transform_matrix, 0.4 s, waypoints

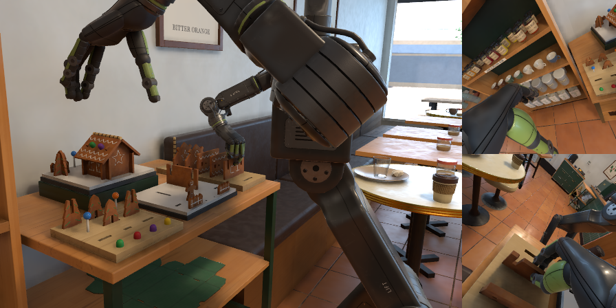R 292 -458 880, 0 -1 -100, -94 35 0, 4, tips 15 36 124, 24 55 125, 6 54 126, -10 40 63, -21 40 57. L 306 399 1188, 0 0 -100, -100 0 0, 96, tips 15 12 123, 21 -106 124, 4 -106 125, -13 -107 122, -28 -104 102. Base. Camera 11 958 1236, 20 -95 -22, -98 -21 2
right matrix: -0.351 -0.936 -0.002 0.292 -0.936 0.351 -0.006 -0.458 0.007 0.000 -1.000 0.880; gripper: 0.004; thumb: 0.015 0.036 0.124; index: 0.024 0.055 0.125; middle: 0.006 0.054 0.126; ring: -0.010 0.040 0.063; little: -0.021 0.040 0.057
left matrix: 0.000 -1.000 -0.002 0.306 -1.000 0.000 0.000 0.399 0.000 0.002 -1.000 1.188; gripper: 0.096; thumb: 0.015 0.012 0.123; index: 0.021 -0.106 0.124; middle: 0.004 -0.106 0.125; ring: -0.013 -0.107 0.122; little: -0.028 -0.104 0.102
base: 0.000 0.000 0.000

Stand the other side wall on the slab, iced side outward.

right matrix: -0.371 -0.928 0.006 0.296 -0.928 0.371 -0.008 -0.452 0.005 -0.008 -1.000 0.901; gripper: 0.000; thumb: 0.016 0.046 0.122; index: 0.023 0.051 0.124; middle: 0.006 0.049 0.123; ring: -0.010 0.040 0.059; little: -0.021 0.040 0.054
left matrix: 0.000 -1.000 -0.001 0.306 -1.000 0.000 0.000 0.399 0.000 0.001 -1.000 1.188
